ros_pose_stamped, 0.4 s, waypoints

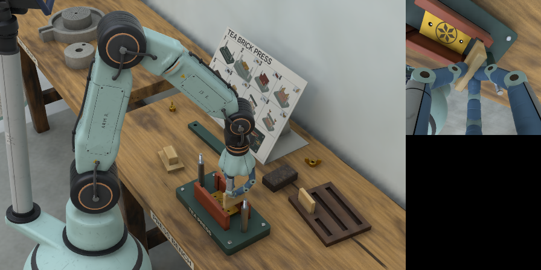R 231 -247 947, 0 0 -100, -39 -92 0, 6, tips 0 -17 146, 6 5 143, -7 5 143. Base. Camera -746 -792 2060, 64 43 -63, 55 -84 -1
pose: {position: {x: 0.2310, y: -0.2470, z: 0.9470}, orientation: {x: -0.980, y: 0.200, z: 0.000, w: 0.000}}
gripper: {position: 0.0059}
thumb: {thumb_x: 0.0000, thumb_y: -0.0165, thumb_z: 0.1457}
index: {index_x: 0.0058, index_y: 0.0054, index_z: 0.1430}
middle: {middle_x: -0.0065, middle_y: 0.0053, middle_z: 0.1427}
base: {forward: 0.0000, left: 0.0000, turn_left: 0.000}

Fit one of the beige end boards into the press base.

pose: {position: {x: 0.2313, y: -0.2471, z: 0.9372}, orientation: {x: -0.980, y: 0.200, z: 0.000, w: 0.000}}
gripper: {position: 0.0062}
thumb: {thumb_x: 0.0000, thumb_y: 0.0089, thumb_z: 0.1302}
index: {index_x: 0.0008, index_y: -0.0124, index_z: 0.1340}
middle: {middle_x: -0.0015, middle_y: -0.0125, middle_z: 0.1347}
base: {forward: -0.0001, left: 0.0000, turn_left: 0.000}
